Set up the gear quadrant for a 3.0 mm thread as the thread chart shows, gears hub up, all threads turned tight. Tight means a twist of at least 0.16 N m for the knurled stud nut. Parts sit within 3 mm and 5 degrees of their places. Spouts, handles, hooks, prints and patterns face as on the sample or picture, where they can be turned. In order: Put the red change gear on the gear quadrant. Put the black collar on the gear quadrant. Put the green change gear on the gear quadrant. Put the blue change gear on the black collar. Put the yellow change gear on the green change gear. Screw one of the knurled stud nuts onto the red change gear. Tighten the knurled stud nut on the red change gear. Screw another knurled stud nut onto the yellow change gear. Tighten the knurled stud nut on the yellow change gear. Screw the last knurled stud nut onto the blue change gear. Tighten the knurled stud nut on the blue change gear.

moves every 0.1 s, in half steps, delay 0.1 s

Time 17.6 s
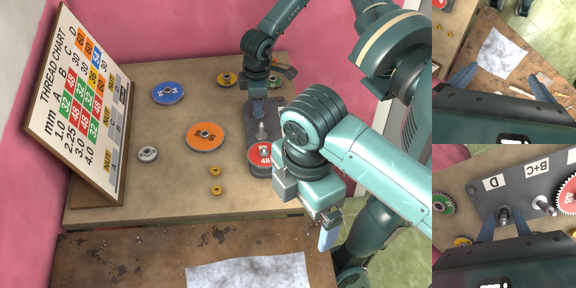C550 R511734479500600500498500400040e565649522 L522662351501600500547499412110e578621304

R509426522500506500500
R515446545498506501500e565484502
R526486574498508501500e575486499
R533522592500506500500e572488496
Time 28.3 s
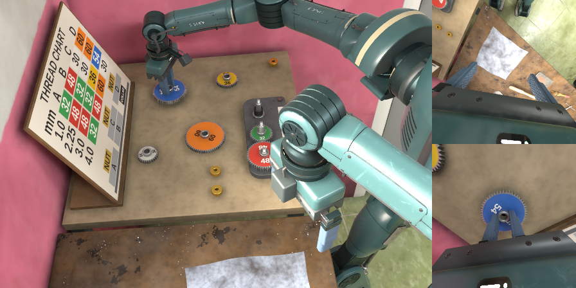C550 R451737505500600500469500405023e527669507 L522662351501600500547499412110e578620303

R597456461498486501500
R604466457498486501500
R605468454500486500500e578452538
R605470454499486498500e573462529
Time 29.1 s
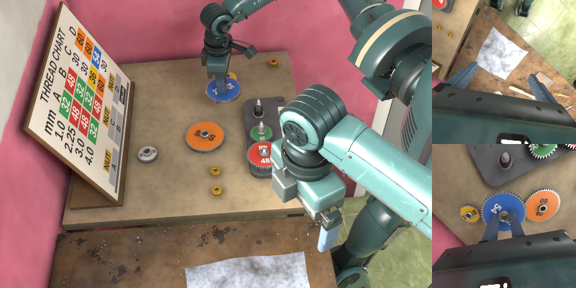C550 R491724488500600500487500401023e556652521 L522662351501600500547499412110e578621304

R587484462500486500500
R563494473500490500500
R539502484499492498500
R519504492
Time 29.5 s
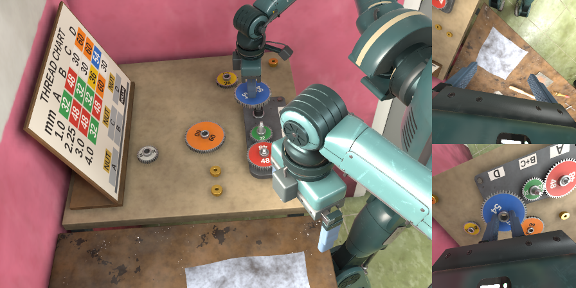C550 R510721480500600500498500400023e568646522 L522662351501600500547499412110e578621304

R505500496
hold
hold
R500506500
R500518500
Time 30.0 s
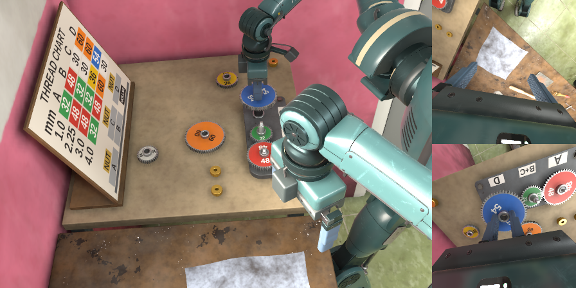C550 R511722479500600500499500400023e568646522 L522662351501600500547499412110e578621303

R500532500
R500538500
R500534500
R500524500
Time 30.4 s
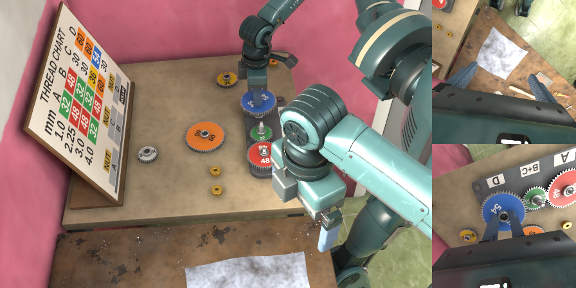C550 R511728479500600500499500400024e566646522 L522662351501600500547499412110e578621303

R500512500
R500506500501500502516
R500502500
hold
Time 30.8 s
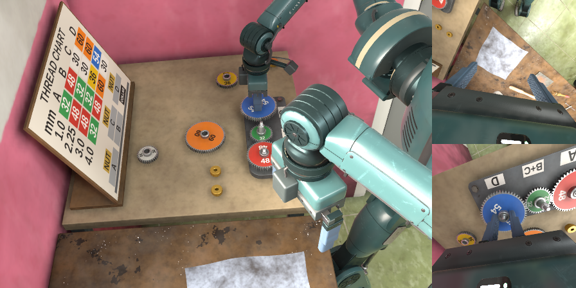C550 R511732479499600500499500400029e564647522 L522662351501600500547499412110e578621303

hold
hold
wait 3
R500488500
R499472502500504500500
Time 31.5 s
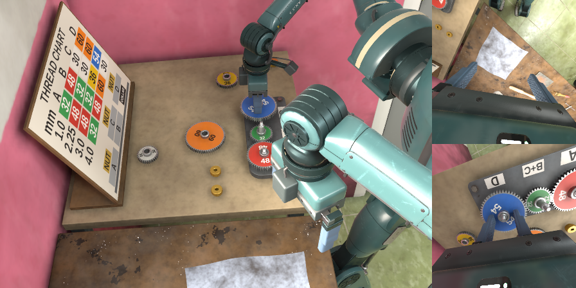C550 R511732479500600500499500400039e564647522 L522662351501600500547499412110e578621303

R495450510500508500500e521500502
R488442522500510500500
R472466552500510500500
R459504579499510498500
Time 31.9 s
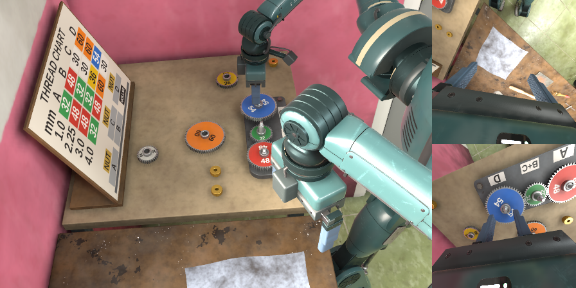C550 R509722483499600500494500400039e569646522 L522662351501600500547499412110e578620303

R450526592499510498500
R448530594500510500500e482514501
R450528594500510500500e480518502
R450528592501510502500e471522500
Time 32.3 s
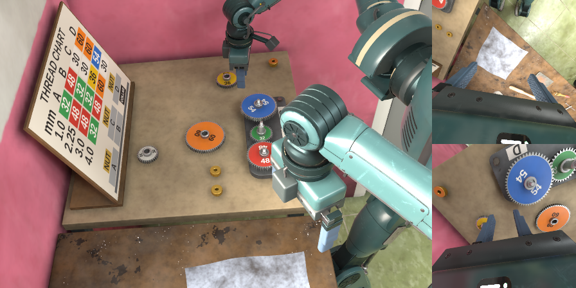C550 R499727501500600499486499401039e565648522 L522662351501600500547499412110e578620303

R455534580502510501500
R465538565502510499500
R478538540502508499500
R491532517
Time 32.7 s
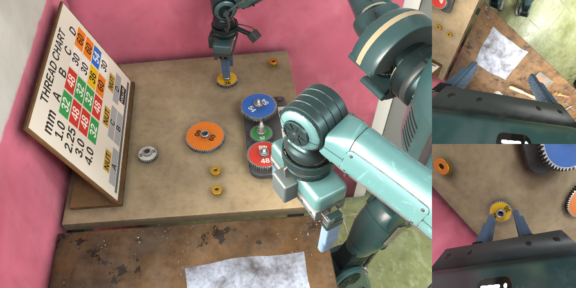C550 R490734517501600500479500402039e559652522 L522662351501600500547499412110e578620303

R497518503501502502500
R500506500
hold
hold
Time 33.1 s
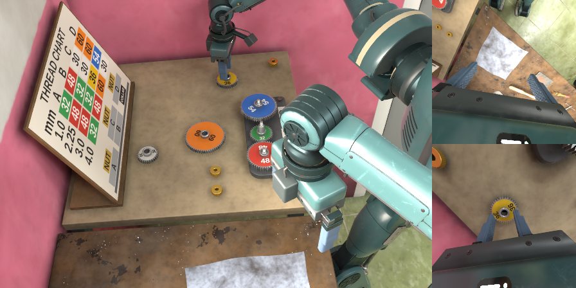C550 R490737518500600500478500403039e558652522 L522662351501600500547499412110e578620303

R500510500
R499522498
R499524498
R500518500
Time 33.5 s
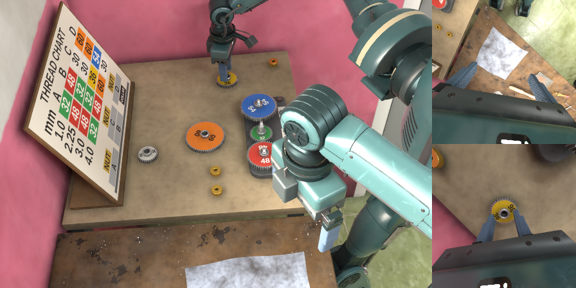C550 R490740518500600500478500403039e556653521 L522662351501600500547499412110e578620303

R500508500
R502504499
hold
R500500500500500500474
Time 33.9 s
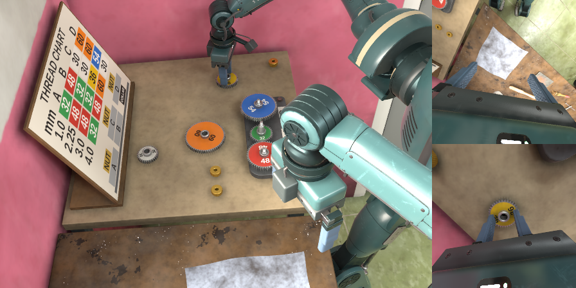C550 R490742518500600500478500403039e556653521 L522662351501600500547499412110e578620303

hold
hold
R500500500
hold
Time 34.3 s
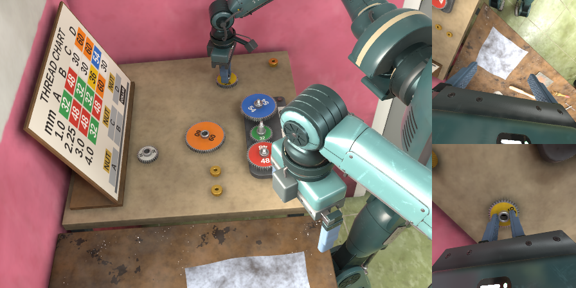C550 R490742518500600500478500403023e556653521 L522662351501600500547499412110e578620303

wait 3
R502486499500498500500
R503470495500496500500
R507448481500492500500
R513432461500490500500
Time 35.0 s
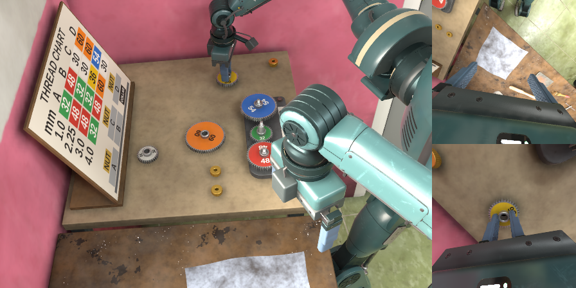C550 R490738517500600500480500402023e558651522 L522662351501600500547499412110e578620303

R523432437500490500500
R532442416500490500500e528488502
R536460404500490500500e521494502
R539470397500490500500e511500501
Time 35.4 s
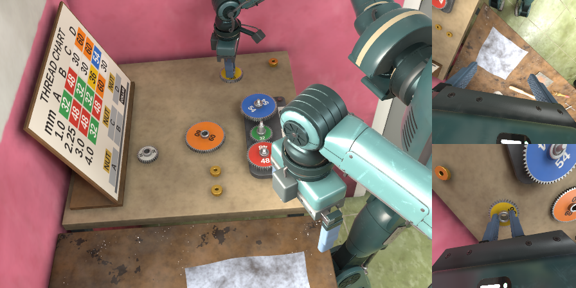C550 R495725503500600501487500401023e565648522 L522662351501600500547499412110e578621303

R540478396500490500500
R540480394498490499500
R540482396498488499500
R539484397500488500500
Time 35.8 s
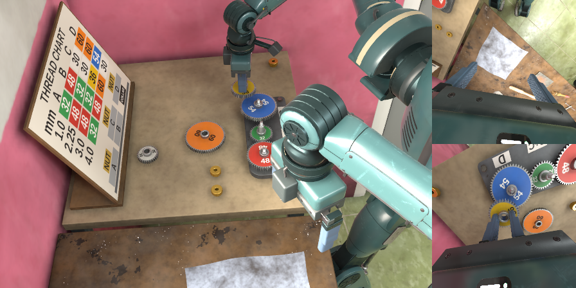C550 R504721481500600500495500400023e563648522 L522662351501600500547499412110e578620303

R536492402500490500500
R531500414498490501500
R522510441498492499500
R513516467499494498500
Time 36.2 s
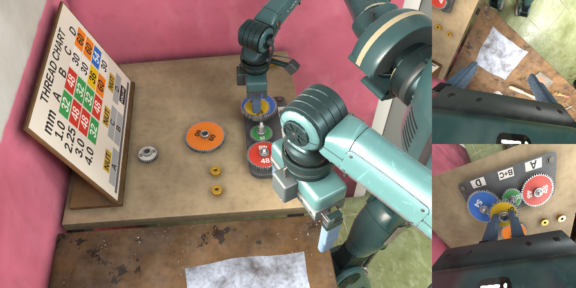C550 R511720462499600500503500400023e555651521 L522662351501600500547499412110e578620303

R504512486
hold
hold
hold
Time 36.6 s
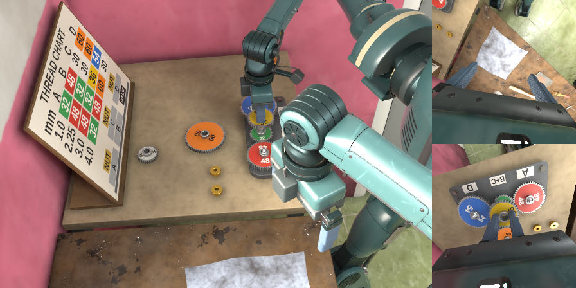C550 R512722459500600500504500400023e553652520 L522662351501600500547499412110e578620303

R501508502500498500500
R501520502500496500500
R500534500500496500500
R500540500501496502500
R500536500
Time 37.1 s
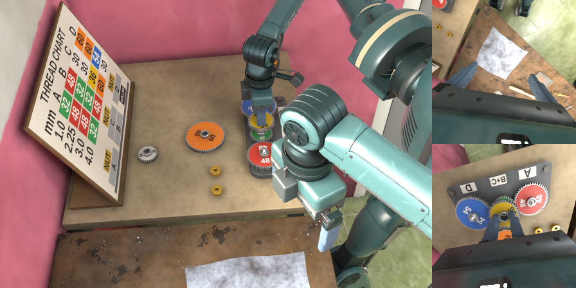C550 R512727460500600500507500400023e551653520 L522662351501600500547499412110e578620303

R500524500
R500512500
R500506500500500500517
hold
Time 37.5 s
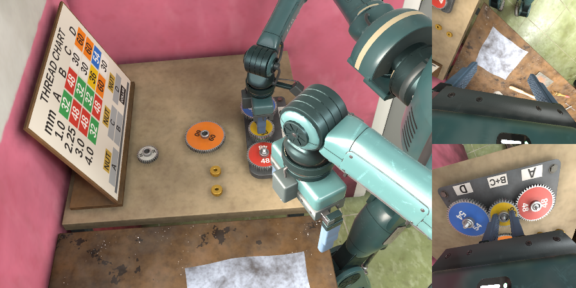C550 R512732460500600500507500400023e550653520 L522662351501600500547499412110e578620303

hold
hold
hold
hold
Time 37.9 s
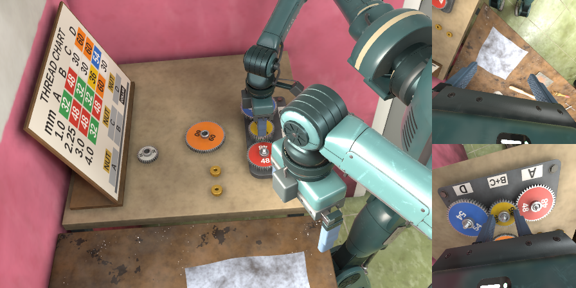C550 R512732460500600500508500400040e550653520 L522662351501600500547499412110e578621303

R500500500
hold
hold
hold
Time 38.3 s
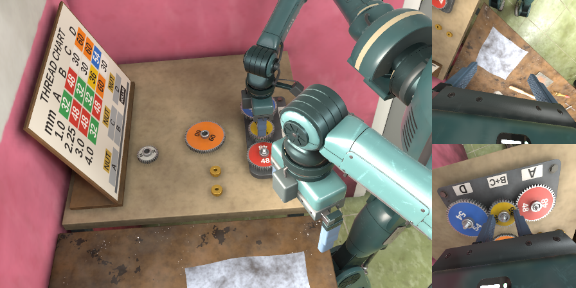C550 R512732460500600500507500400040e550653520 L522662351501600500547499412110e578621303

R499486498500496500500
R496470495500492500500
R486450481500486500500
R475444464499482498500
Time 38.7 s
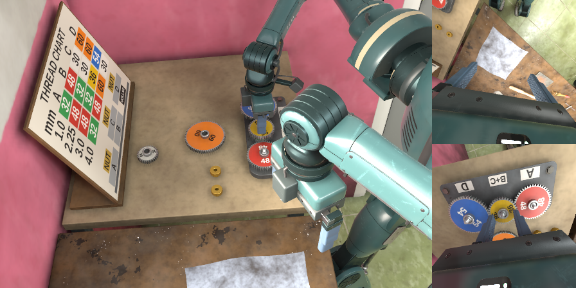C550 R511726458500600500513500401040e550654519 L522662351501600500547499412110e578620303

R455462438499482498500
R441488419500482500500
R436514408500480500500
R436528410500480500500e402562429
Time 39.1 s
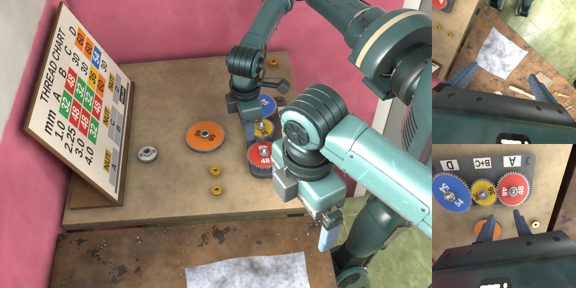C550 R500723443500600500526500404040e532665511 L522662351501600500547499412110e578620303

R436536410501480502500
R439540414501480502500
R446544422500482500500
R454546436500482500500
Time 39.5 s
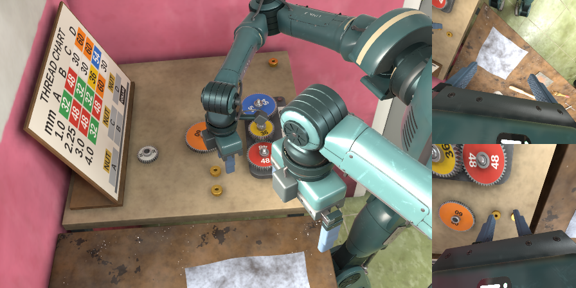C550 R488731425501600500540500408040e515676494 L522662351501600500547499412110e578620303

R469542459501484502500
R484534480499488502500
R494520493
hold
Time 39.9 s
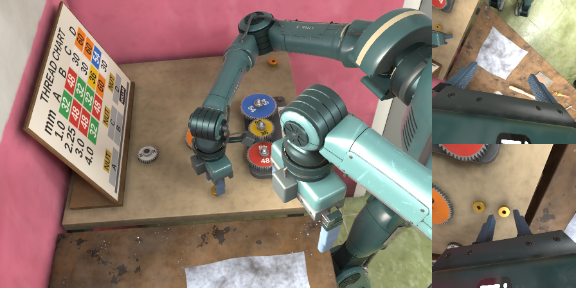C550 R483737419500600500547500412040e512680488 L522662351501600500547499412110e578620303

hold
hold
hold
R501516502
R501530502
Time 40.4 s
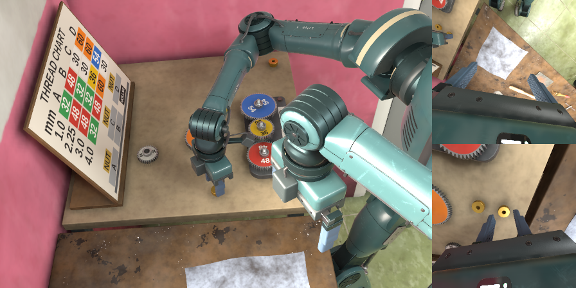C550 R483739420500600500547500412040e512681488 L522662351501600500547499412110e578620303

R502534501
R500526500
hold
R500504500
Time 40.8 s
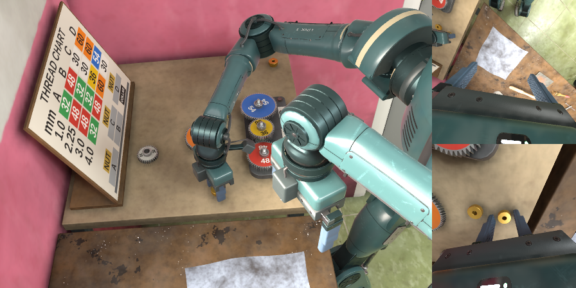C550 R483744420500600500547500412040e513683488 L522662351501600500547499412110e578620303

hold
R500500500500500500477
hold
hold
hold
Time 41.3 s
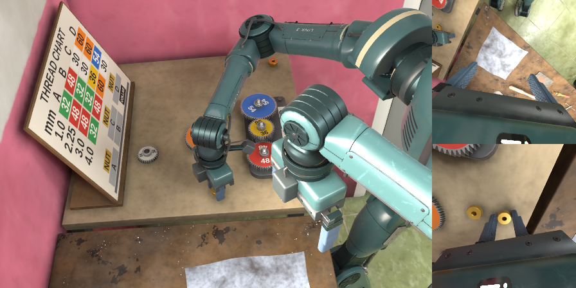C550 R483744420500600500547500412026e513683488 L522662351501600500547499412110e578620303

hold
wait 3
R504490501
R510478507
R525466520
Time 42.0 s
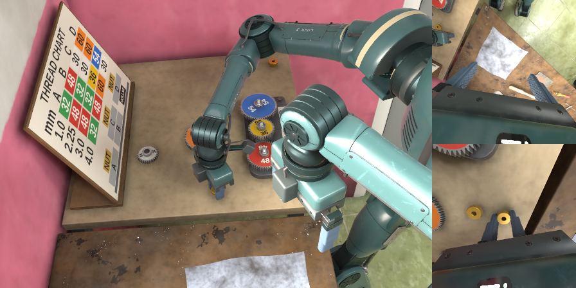C550 R484743420500600500547500412025e513682489 L522662351501600500547499412110e578620303

R541460532
R557460544
R570462553
R576464559
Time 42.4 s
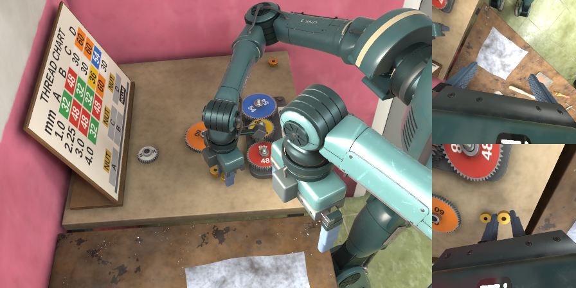C550 R493735427499600500547500412025e520675499 L522662351501600500547499412110e578620303

R576466559
R570476554
R561484545
R545494533
